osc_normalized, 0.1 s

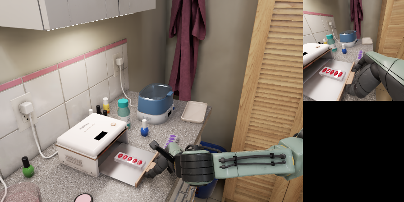R 644 160 22, 64 0 -77, 0 -100 0, 27, tips 20 24 148, 19 87 150, 8 54 75, -14 51 67. Camera 403 689 552, 38 -81 -44, -91 -42 -1

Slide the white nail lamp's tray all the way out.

[-0.010, 0.001, -0.001, 0.002, 0.017, 0.001, 0.80, 0.000, 0.000, 0.000, 0.000, 0.000, 0.000, 0.000, 0.000, 0.000, 0.000, 0.000, 0.000]
